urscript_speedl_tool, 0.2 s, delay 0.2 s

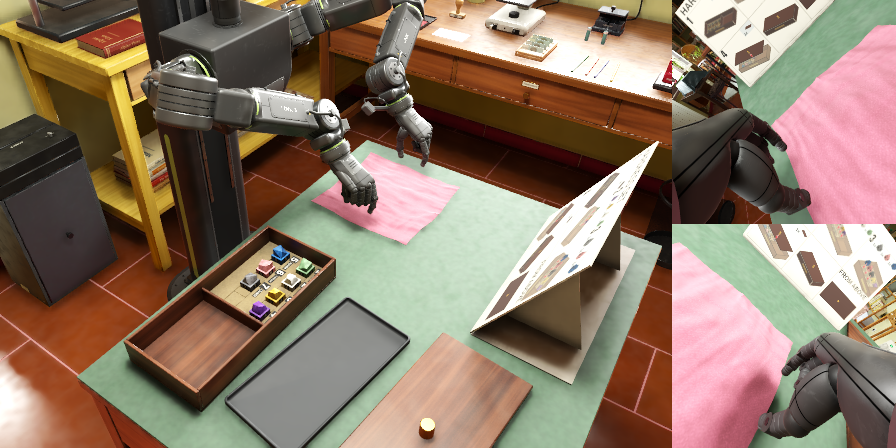R 48 763 974, 0 100 0, 80 0 -61, 31, tips 12 10 104, 12 69 105, 5 36 62, -8 34 55, -18 33 50. L 180 763 1148, 0 100 0, -80 0 60, 31, tips 13 -9 105, 13 -69 105, 5 -37 62, -8 -34 56, -17 -33 50. Base. Camera 1630, 0 64 77, 100 0 0

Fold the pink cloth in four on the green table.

speedl(in_tool([-0.006, 0.001, 0.071, 0.01, 0.00, -0.07]), a=5) # right
rq_move(158) # right
set_thumb([0.000, 0.000, 0.000]) # right
set_index([0.000, 0.000, 0.000]) # right
set_middle([0.000, 0.000, 0.000]) # right
set_ring([0.000, 0.000, 0.000]) # right
set_little([0.000, 0.000, 0.000]) # right
speedl(in_tool([0.006, 0.008, 0.068, 0.00, 0.00, -0.04]), a=5) # left
rq_move(156) # left
set_thumb([0.000, 0.000, 0.000]) # left
set_index([0.000, 0.000, 0.000]) # left
set_middle([0.000, 0.000, 0.000]) # left
set_ring([0.000, 0.000, 0.000]) # left
set_little([0.000, 0.000, 0.000]) # left
set_base([0.000, 0.000, 0.00])
